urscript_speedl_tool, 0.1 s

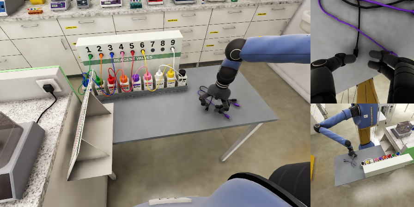R 323 676 530, 1 100 0, 89 -1 -46, 30, tips 0 -27 158, 15 25 160, -15 25 160. Base. Camera 1509, 0 77 64, 100 0 0

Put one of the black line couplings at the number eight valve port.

speedl(in_tool([-0.010, 0.018, 0.030, 0.00, 0.00, 0.00]), a=5)
rq_move(206)
set_thumb([0.000, 0.000, 0.000])
set_index([0.000, 0.000, 0.000])
set_middle([0.000, 0.000, 0.000])
set_base([0.000, 0.000, 0.00])
